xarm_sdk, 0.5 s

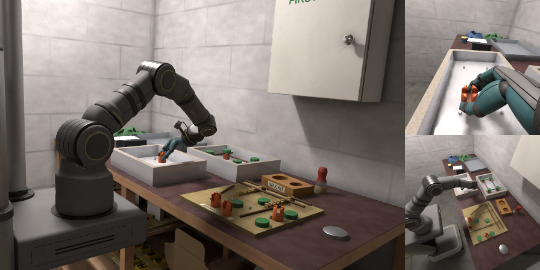R 450 275 899, -58 25 -77, 39 92 1, 23, tips 12 21 104, 18 54 105, 3 58 105. Camera -231 -779 1199, 63 76 -17, 78 -63 6
arm.set_servo_cartesian([450.4, 275.5, 898.9, 179.3, -39.4, 157.8])
arm.set_gripper_position(241)
arm.move_thumb(12.4, 21.0, 104.4)
arm.move_index(18.0, 54.5, 105.2)
arm.move_middle(3.5, 58.3, 104.9)

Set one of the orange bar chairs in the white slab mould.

arm.set_servo_cartesian([434.5, 275.1, 864.6, 181.1, -37.9, 155.6])
arm.set_gripper_position(77)
arm.move_thumb(12.5, 30.3, 102.2)
arm.move_index(17.6, 48.7, 103.4)
arm.move_middle(3.7, 54.3, 103.7)
